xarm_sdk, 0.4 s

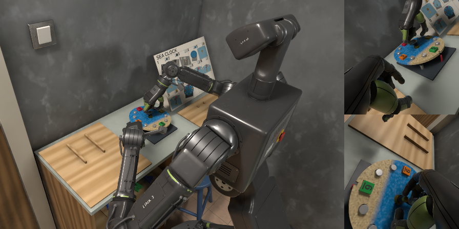R 493 -113 79, 1 -11 -99, 27 96 -10, 14, tips 17 26 106, 17 68 108, 6 44 74, -10 40 66, -21 39 59. L 387 81 99, 6 -35 -93, -82 52 -25, 15, tips 15 -26 124, 15 -68 125, 6 -43 74, -10 -41 66, -22 -39 60. Base. Camera -164 679 864, 45 -65 -61, -77 -63 9
right.set_servo_cartesian([492.7, -112.5, 78.7, -174.4, 2.4, 164.4])
right.set_gripper_position(127)
right.move_thumb(17.2, 26.4, 106.1)
right.move_index(17.1, 67.7, 107.9)
right.move_middle(6.3, 43.8, 73.7)
right.move_ring(-9.6, 40.2, 65.8)
right.move_little(-21.5, 39.5, 59.3)
left.set_servo_cartesian([386.9, 80.6, 99.1, -165.0, -14.8, -126.5])
left.set_gripper_position(129)
left.move_thumb(15.3, -26.0, 124.4)
left.move_index(15.2, -68.0, 125.5)
left.move_middle(6.3, -43.1, 73.7)
left.move_ring(-9.5, -40.7, 65.9)
left.move_little(-21.7, -39.1, 59.6)
base.move(0.0, 0.0, 0.0)

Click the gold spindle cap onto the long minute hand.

right.set_servo_cartesian([492.7, -112.4, 75.1, -174.5, 2.5, 164.4])
right.set_gripper_position(116)
right.move_thumb(16.5, 26.2, 106.2)
right.move_index(17.2, 66.1, 105.9)
right.move_middle(6.3, 43.5, 73.3)
right.move_ring(-9.6, 40.1, 65.4)
right.move_little(-20.9, 39.4, 58.6)
left.set_servo_cartesian([386.8, 80.6, 99.2, -165.0, -14.7, -126.5])
left.set_gripper_position(127)
left.move_thumb(15.4, -26.0, 124.4)
left.move_index(14.5, -67.4, 125.6)
left.move_middle(6.5, -43.6, 73.6)
left.move_ring(-9.6, -40.8, 65.4)
left.move_little(-21.5, -39.1, 59.7)
base.move(-0.1, 0.0, 0.0)
